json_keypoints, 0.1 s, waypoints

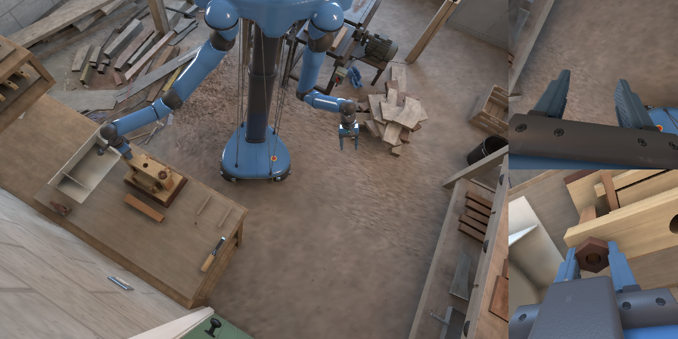R 425 -721 1060, 0 0 -100, 66 75 0, 39. L 420 421 1117, 49 24 -84, -16 -92 -35, 60. Base. Camera 1107 -162 2443, -39 6 -92, 3 100 5
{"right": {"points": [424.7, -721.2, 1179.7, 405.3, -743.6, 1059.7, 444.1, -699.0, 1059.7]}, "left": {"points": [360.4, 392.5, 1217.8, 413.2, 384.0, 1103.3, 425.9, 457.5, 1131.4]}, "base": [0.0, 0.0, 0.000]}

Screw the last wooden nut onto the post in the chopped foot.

{"right": {"points": [423.6, -719.8, 1180.1, 398.1, -749.2, 1060.7, 448.7, -695.1, 1059.6]}, "left": {"points": [359.6, 391.2, 1217.9, 413.0, 383.5, 1103.6, 425.5, 456.8, 1132.3]}, "base": [0.2, 0.7, 0.000]}
